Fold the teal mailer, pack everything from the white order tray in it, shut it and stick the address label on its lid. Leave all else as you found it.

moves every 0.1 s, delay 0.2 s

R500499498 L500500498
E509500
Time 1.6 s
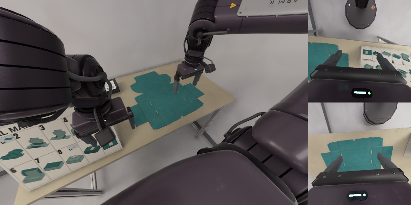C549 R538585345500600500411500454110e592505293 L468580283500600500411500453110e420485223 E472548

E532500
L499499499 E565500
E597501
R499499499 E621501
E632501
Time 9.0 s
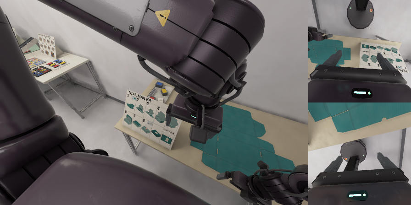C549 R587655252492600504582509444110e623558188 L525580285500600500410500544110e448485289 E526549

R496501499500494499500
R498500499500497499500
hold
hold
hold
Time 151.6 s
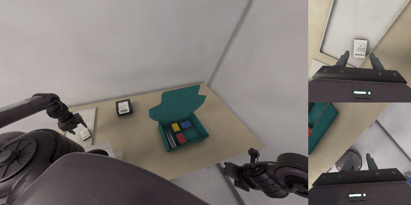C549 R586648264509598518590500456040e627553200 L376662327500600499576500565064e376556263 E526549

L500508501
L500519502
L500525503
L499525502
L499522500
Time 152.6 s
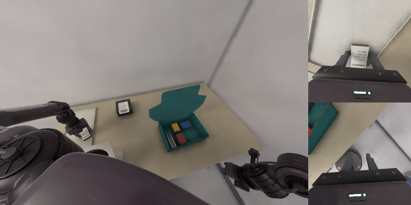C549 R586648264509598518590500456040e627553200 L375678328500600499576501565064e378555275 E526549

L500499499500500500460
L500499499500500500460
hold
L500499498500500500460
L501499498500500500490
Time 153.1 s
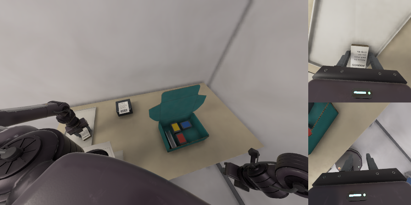C549 R586648264509598518590500456040e627553200 L375678328500600499576500565053e378555275 E526549

L501499499500500500490
L500499499500500500490
L500499499500500500490
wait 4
L501488499
L501475499
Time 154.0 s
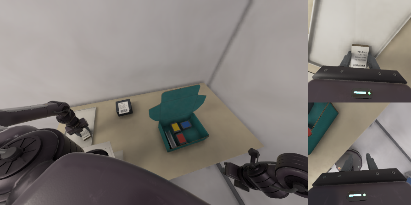C549 R586648264509598518590500456040e627553200 L375678328500600499576500565048e378555275 E526549

L502462498
L505454497500501500500
L519455498500504500500
L535463499500507500500e498500488
L552477501500510500500e499503499
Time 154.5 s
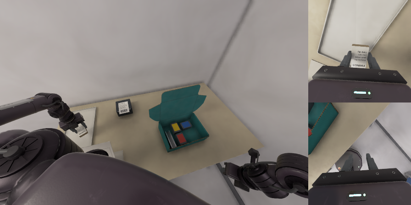C549 R587648264509598518590499456040e627553200 L377660328500600500577500564048e376553266 E526549

L562490501499511500500e501503513
L566496500499512500500
L567497499500513499500
L566497497500512499500
L565497494500510499500
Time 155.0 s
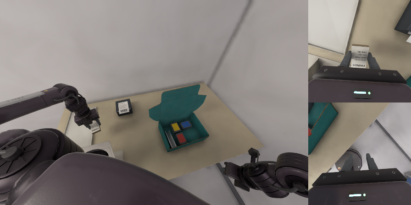C549 R586647264509598518590500456040e627553200 L408651328499600499588501547048e376553267 E526549

L565498490500509500500
L565498486500507500500
L564498483500505499500
L562499480500503499500e528503550
L561499475
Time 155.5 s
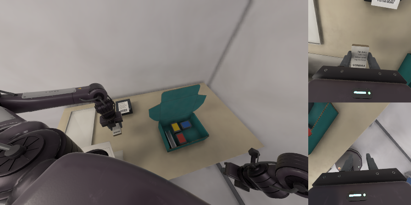C549 R586647264509598518590500456040e627553200 L443651324500600500595501531048e383554288 E526549

L560498474
L560499474
L561500478e564504547
L564500485e573497542
L565499493e576490533
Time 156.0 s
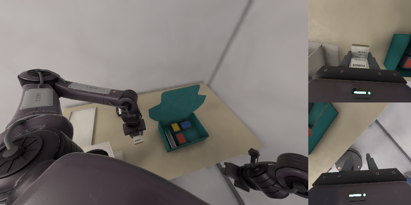C549 R586648264509598518590500456040e626553200 L477651311500600500596500530048e405557315 E526549

L564499502e574489521
L563499509500501500500e566494512
L563499513e561499505
L562499516
L561499518
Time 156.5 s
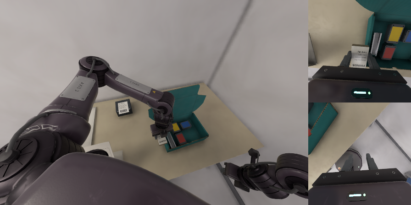C549 R586648263509598518590500456040e626553200 L512651311499600499596501529048e444553331 E526549

L561500517e558497490
L561500517e560492484
L560501517e559498479
L551508515
L538516512
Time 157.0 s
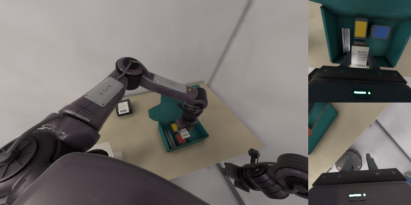C549 R586648263509598518590500456040e626553200 L547651321499600499596501529048e476553326 E526549

L519522507
L504523503
L497515501
hold
hold
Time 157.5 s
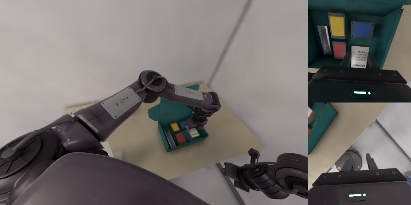C549 R585648263509598518590500456040e625553200 L561661325499600499596501529048e494559316 E526549

hold
hold
hold
L497499500
L495499500
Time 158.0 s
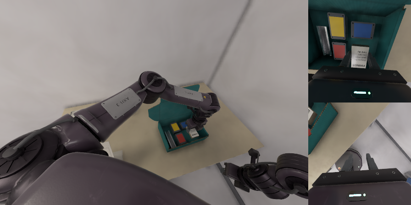C549 R586648263509598518590500456040e625553200 L561661325500600500596500529048e494560316 E526549

hold
hold
hold
L499510499
L498522499
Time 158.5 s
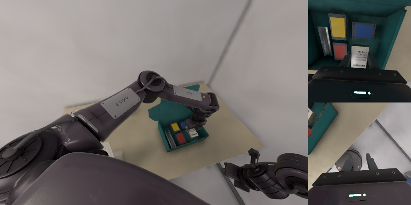C549 R586648263509598518590500456040e625553200 L560661325500600500596500529048e494560316 E526549

L498527499
L498526500
L498523499
L499518499500500499514
L498510499500500499513
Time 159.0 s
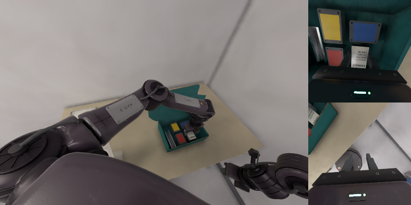C549 R586648263509598518590500456040e625553200 L560674325499600499596501529048e496567313 E526549

hold
hold
hold
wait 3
L499489499
L499476499
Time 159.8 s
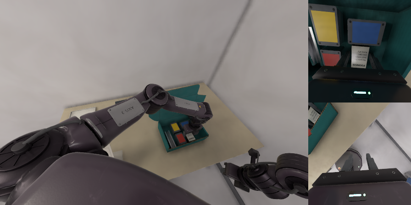C549 R586648263509598518590500456040e625553200 L560678325500600499596500529061e497570312 E526549

L498462500
L497452500500499500500e493470511
L496446499500498499500
L495445497500497497540
L492445495499491490540
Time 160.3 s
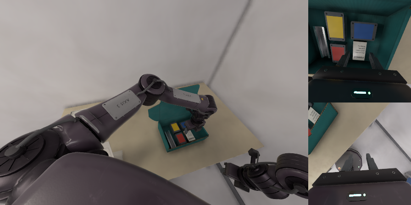C549 R585648263509598518590500456040e625553200 L560663325501600500596500530061e493561316 E526549

L488444494497485483540
L484443494495482479540e432487523
L482443495494481478540e428492516
L478446502493482479534e428497508
L474450512492484482500
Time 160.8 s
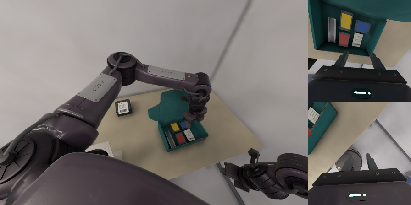C549 R585648263509598518590500456040e625553200 L556632323524597499585480549076e467548329 E526549

L471454520492488485500
L468459525493490487500
L468461527494491488500
L470463525494492489500
L476471519495495492500
